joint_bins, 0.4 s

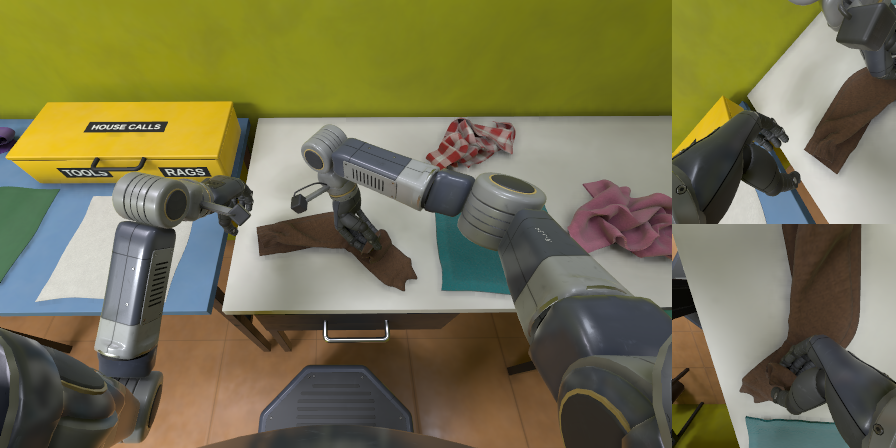R joints 1 64 -81 56 65 -109 4, 409 -78 816, -57 -70 -44, 29 33 -90, 20, tips 15 28 124, 21 65 125, 4 61 124, -13 67 121, -28 68 109. L joints 62 21 -64 117 23 -87 0, 448 200 872, 1 0 -100, -97 25 0, 47, tips 15 -16 125, 21 -77 126, 4 -78 125, -12 -78 122, -28 -80 109. Torso joints 558. Base. Head 0 58. Camera 98 0 1405, 53 0 -85, 0 -100 0

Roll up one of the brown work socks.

126 129 129 124 128 128 127 85 128 128 128 128 128 128 128 131 129 128 126 129 128 128 128 128 128 128 128 128 128 128 124 128 128 128 128 128 128 128 128 128 128 128 128 128 128 128 128 128 128 128 128 128
